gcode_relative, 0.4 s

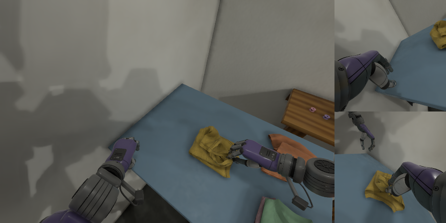R 410 -181 49, 25 43 -87, 44 75 49, 0, tips 16 39 124, 21 52 126, 4 45 125, -13 47 122. L 366 155 64, 34 2 -94, -94 -5 -34, 27, tips 15 -26 125, 21 -68 125, 4 -68 126, -12 -68 122. Base. Head 8 48. Camera 152 11 544, 66 9 -74, 14 -99 0

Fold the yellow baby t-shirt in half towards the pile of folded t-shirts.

T1 G91 G1 X-0.5 Y-0.3 Z-1.1 A0.4 B-0.2 C0.0 S0.3
